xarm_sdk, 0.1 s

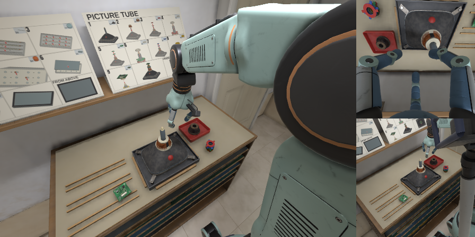R 417 -64 272, 17 1 -99, 47 88 9, 58, tips 0 -38 146, 32 18 146, -32 19 147. Base. Camera 47 165 662, 63 -40 -67, -54 -84 0
arm.set_servo_cartesian([416.9, -64.3, 272.0, 174.6, 8.1, 150.9])
arm.set_gripper_position(350)
arm.move_thumb(0.0, -37.5, 146.5)
arm.move_index(32.2, 18.4, 146.5)
arm.move_middle(-32.0, 18.7, 146.8)
base.move(0.0, 0.0, 0.0)

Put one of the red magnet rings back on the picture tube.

arm.set_servo_cartesian([400.8, -115.0, 269.2, 176.4, 5.8, 152.6])
arm.set_gripper_position(359)
arm.move_thumb(0.0, -38.0, 146.7)
arm.move_index(33.1, 18.7, 146.7)
arm.move_middle(-32.6, 19.2, 147.1)
base.move(-0.1, 0.0, 0.0)
